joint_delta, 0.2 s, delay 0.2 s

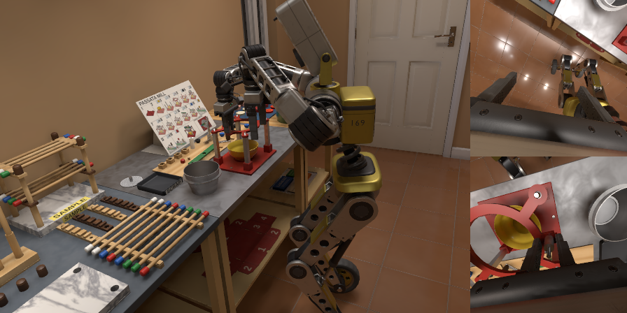R joints 106 24 -93 97 -75 92 -87, 421 -55 188, -1 -1 -100, 35 94 -1, 27. L joints 164 74 -117 125 134 -115 52, 240 299 326, 0 0 -100, -8 -100 0, 110. Torso joints 352. Base. Camera 81 1287 709, 21 -88 -43, -98 -19 -10

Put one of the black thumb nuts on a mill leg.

R551495537457550561514500 L500499500500500500500500 B500500500
